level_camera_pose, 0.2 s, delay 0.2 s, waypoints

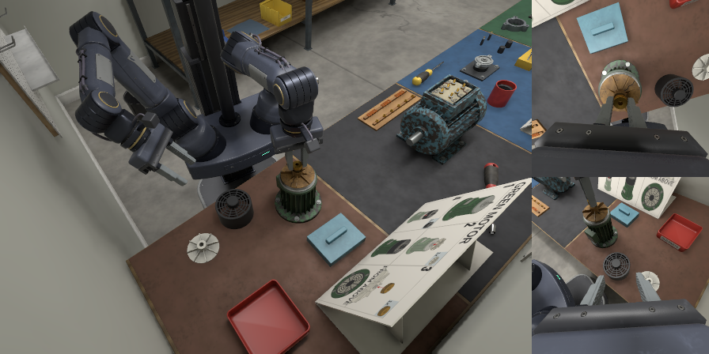R -246 585 499, 61 78 -10, -17 0 -99, 56. L 24 615 528, 0 100 0, -97 0 -23, 25. Base. Camera 795, -7 78 62, 100 9 0
R438646375561578490483500401056 L506654382500600500403500477025 B500500500

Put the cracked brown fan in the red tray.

R450647377561578490483500401052 L509645384500600500402500478017
